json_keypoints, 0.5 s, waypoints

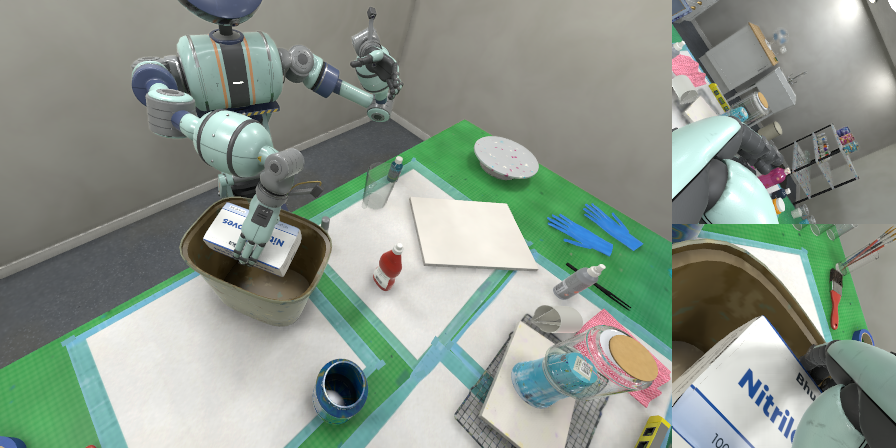R 654 -100 1060, -43 -4 -90, 68 -67 -30, 96, tips 15 -11 122, 21 114 117, 4 112 123, -12 111 120. L 460 274 1316, 63 -78 3, -77 -61 18, 96, tips 15 12 123, 21 -106 124, 4 -106 125, -13 -107 122. Camera 1086 -181 1661, -52 35 -78, 43 89 11
{"right": {"points": [705.1, -95.3, 1168.1, 614.1, -60.9, 1076.9, 693.2, -138.5, 1042.6], "thumb": [14.7, -10.5, 122.3], "index": [21.2, 114.3, 116.8], "middle": [4.3, 112.4, 122.9], "ring": [-12.1, 111.1, 119.7]}, "left": {"points": [385.1, 367.2, 1311.9, 415.6, 238.2, 1326.1, 504.9, 309.1, 1305.1], "thumb": [15.0, 12.0, 123.1], "index": [21.1, -105.6, 124.2], "middle": [4.0, -106.2, 125.3], "ring": [-12.6, -106.9, 121.5]}}

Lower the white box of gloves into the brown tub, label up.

{"right": {"points": [707.0, -95.7, 1062.6, 616.3, -61.8, 971.6, 693.9, -138.5, 937.4], "thumb": [10.7, 13.4, 124.3], "index": [21.6, 102.7, 120.8], "middle": [4.5, 97.1, 124.8], "ring": [-11.9, 100.2, 122.7]}, "left": {"points": [385.3, 366.8, 1311.7, 415.6, 237.8, 1326.0, 505.0, 308.7, 1305.1]}}
